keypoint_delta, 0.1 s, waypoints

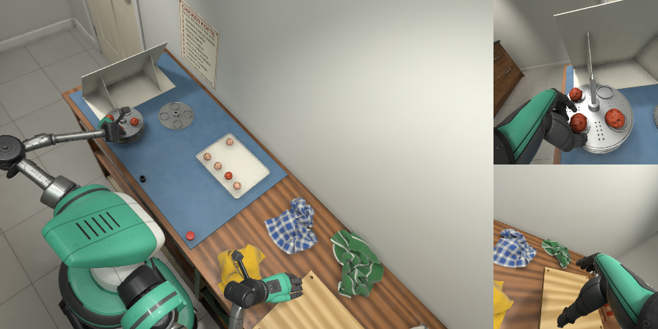R 237 1050 202, 23 97 6, 93 -24 28, 96, tips 15 -12 123, 21 106 124, 4 106 125, -13 107 122, -28 104 102. L -406 1245 884, 24 90 35, 83 -1 -55, 29, tips 14 -16 125, 15 -77 125, 6 -44 72, -10 -40 63, -22 -41 56. Base. Camera 1354, 11 85 51, 99 -13 0

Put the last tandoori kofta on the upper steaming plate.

R500500500501500500500499502t500500500 L500500500496500502504500498t500500500i500500500m500500502r500499501l500500502 B500500500
